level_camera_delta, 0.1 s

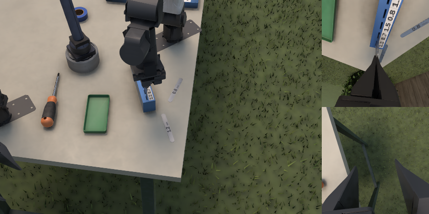R -342 855 436, 49 87 -10, -27 4 -96, 75. L -40 867 736, 7 96 -26, 96 0 26, 0. Camera 970, 0 80 60, 100 0 0

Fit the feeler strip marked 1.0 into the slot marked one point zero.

L500484499
